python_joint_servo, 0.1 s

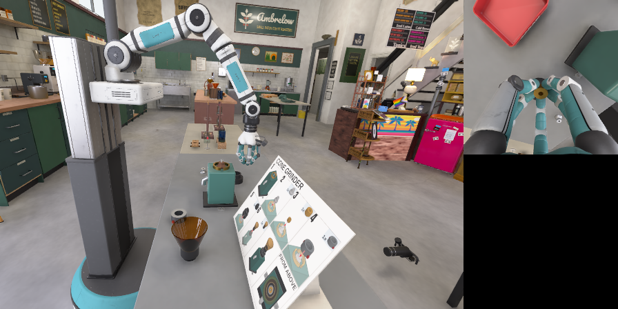R joints 4 59 90 0 31 -166, 622 -42 146, -1 0 -100, -95 32 0, 18, tips 0 -17 147, 16 -5 146, 11 14 146, -10 13 147, -16 -6 146. Torso joints 871. Base. Camera 497 -1013 521, 5 94 -33, 100 -3 6
arm.servo_j([0.075, 1.029, 1.574, -0.004, 0.541, -2.892])
arm.gripper.move(0.018)
arm.move_thumb(0.000, -0.017, 0.147)
arm.move_index(0.016, -0.005, 0.146)
arm.move_middle(0.011, 0.014, 0.146)
arm.move_ring(-0.010, 0.013, 0.147)
arm.move_little(-0.016, -0.006, 0.146)
torso.move(0.871)
base.move(0.000, 0.000, 0.000)

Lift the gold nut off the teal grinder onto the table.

arm.servo_j([0.023, 1.154, 1.418, 0.001, 0.561, -2.896])
arm.gripper.move(0.004)
arm.move_thumb(0.000, -0.004, 0.139)
arm.move_index(-0.002, 0.000, 0.136)
arm.move_middle(0.002, -0.003, 0.135)
arm.move_ring(-0.001, -0.004, 0.136)
arm.move_little(0.001, 0.004, 0.135)
